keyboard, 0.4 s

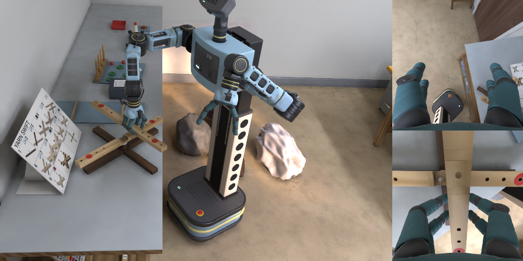R -209 1055 1342, 0 100 0, 65 0 76, 28, tips 18 -21 130, 19 24 131, -19 24 131, -19 -21 130. L 132 760 1012, -21 88 -43, -98 -16 15, 112, tips 19 66 131, 19 -66 131, -19 -66 131, -19 66 131. Base. Camera 1196, 5 61 79, 100 -7 0

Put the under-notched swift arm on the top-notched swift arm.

R> a5 f3 s11 x15 thumb 0 -1 2 middle 0 -1 -1
